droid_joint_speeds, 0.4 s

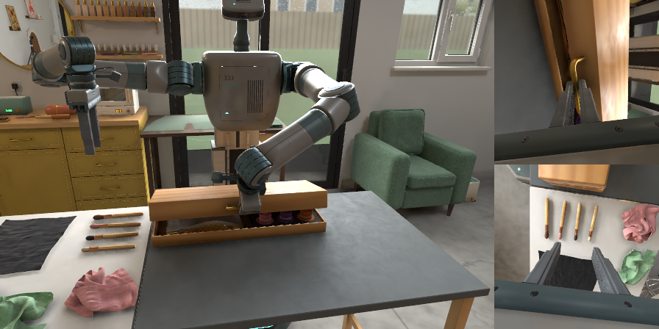R joints 122 83 -106 121 -78 102 -52, 425 -481 308, -1 0 -100, 100 1 -1, 58. L joints 89 1 -112 66 -47 89 -31, 506 -59 121, -64 0 -77, -77 -2 64, 10. Torso joints 745. Base. Camera 1376 -188 600, -92 15 -36, 15 99 1

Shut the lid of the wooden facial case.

[0.00, 0.00, 0.00, 0.00, 0.00, 0.00, 0.00, 0.54, -0.01, -0.01, 0.00, -0.02, 0.00, 0.01, -0.01, 0.94, 0.000, 0.000, 0.000, 0.000]
